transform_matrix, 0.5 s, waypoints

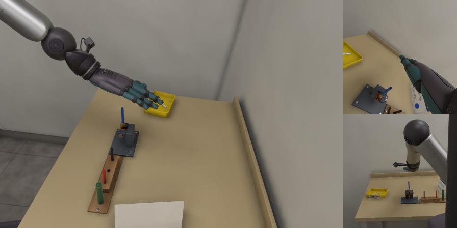R 594 112 165, 22 -6 -97, 94 -25 22, 28, tips 56 104 75, 26 140 101, 4 154 102, -17 142 101, -40 123 85. Camera 566 -447 582, 23 76 -61, 97 -20 12
matrix: 0.259 0.941 0.217 0.594 0.966 -0.253 -0.056 0.112 0.002 0.224 -0.975 0.165; gripper: 0.028; thumb: 0.056 0.104 0.075; index: 0.026 0.140 0.101; middle: 0.004 0.154 0.102; ring: -0.017 0.142 0.101; little: -0.040 0.123 0.085

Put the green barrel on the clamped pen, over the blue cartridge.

matrix: 0.259 0.964 0.059 0.583 0.966 -0.259 -0.013 0.105 0.003 0.060 -0.998 0.191; thumb: 0.055 0.104 0.074; index: 0.027 0.143 0.097; ring: -0.017 0.145 0.097
